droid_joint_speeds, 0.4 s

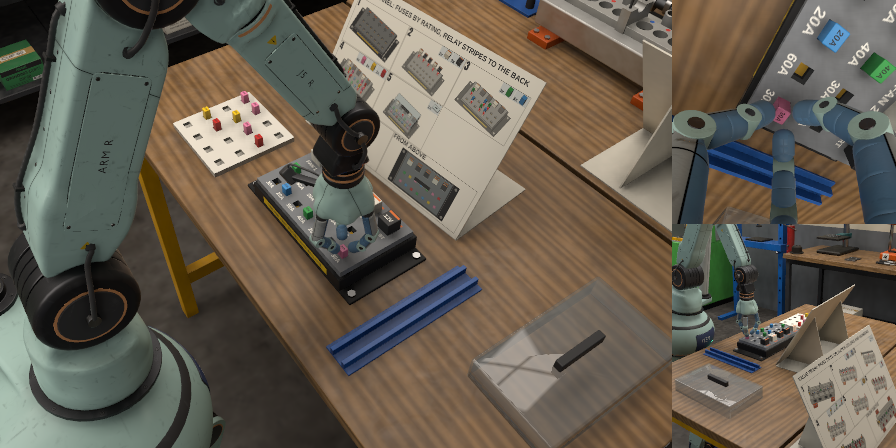R joints 14 12 129 4 31 -5, 341 -87 77, 1 0 -100, 98 -19 1, 17, tips 0 -16 145, 14 8 146, -14 8 146. Torso joints 269. Base. Camera -138 -516 861, 48 45 -76, 68 -73 0

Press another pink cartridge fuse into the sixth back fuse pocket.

[-0.41, -0.17, -0.16, -0.12, 0.32, 0.52, 0.83, 0.000, -0.006, 0.001, 0.004, 0.003, 0.001, -0.005, 0.003, 0.001, 0.000, 0.000, 0.000, 0.000]
